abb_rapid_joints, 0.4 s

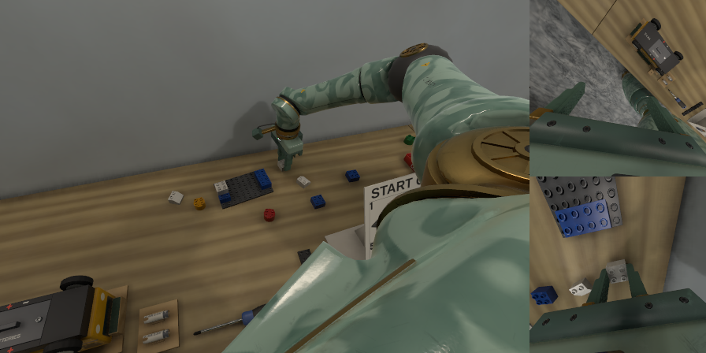R joints 79 64 -107 78 -109 67 -73, 445 -479 28, -1 0 -100, 94 -35 -1, 31. L joints 3 139 6 111 164 -91 45, 372 374 427, 0 0 -100, 0 -100 0, 110. Torso joints 369. Base. Head -45 50. Camera 110 -55 601, 45 -45 -77, -71 -71 0
T_ROB_R: MoveAbsJ [78.6,64.5,-107.1,77.6,-108.6,67.0,-73.5], vmax, fine, tool0;
T_ROB_R: g_MoveTo 30.5;
T_ROB_L: MoveAbsJ [3.0,138.8,5.9,110.5,164.1,-90.5,45.0], vmax, fine, tool0;
T_ROB_L: g_MoveTo 110.0;
Set_torso [369.1];
Set_base [0.0,0.0,0.0];
Set_head [-45.0,50.0];

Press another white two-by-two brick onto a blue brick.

T_ROB_R: MoveAbsJ [86.5,68.3,-106.7,87.0,-113.6,76.6,-71.0], vmax, fine, tool0;
T_ROB_R: g_MoveTo 0.1;
Set_base [0.2,0.1,0.0];
